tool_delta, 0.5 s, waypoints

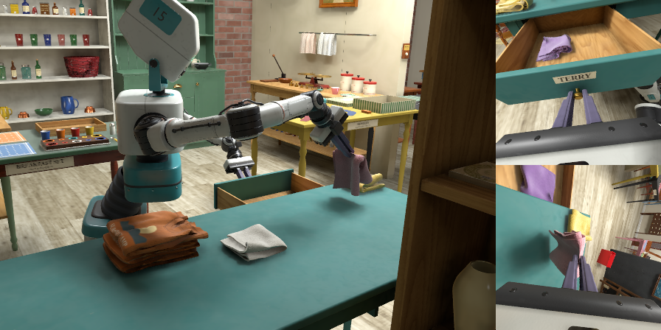R 346 395 1483, 58 71 39, 60 -71 38, 6. L 32 675 1844, 42 64 -64, -83 -1 -55, 21. Base. Camera 1350, 1 29 96, 100 -2 0

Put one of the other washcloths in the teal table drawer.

R681481486506500498498 L500498500501500500479 B500500500
